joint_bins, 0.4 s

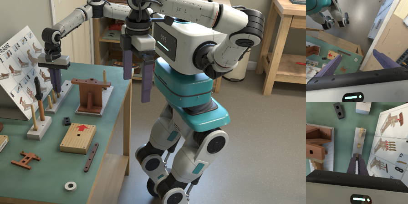R joints 97 40 -107 79 -82 79 -22, 545 -257 63, 0 0 -100, 86 -51 0, 8. L joints -18 136 37 87 133 -102 24, 408 345 379, 0 0 -100, 0 100 0, 128. Torso joints 325. Base. Camera 742 1129 864, -38 -76 -53, -91 42 6

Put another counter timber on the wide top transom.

134 129 131 129 131 136 128 0 128 128 128 128 128 128 128 255 128 128 128 128
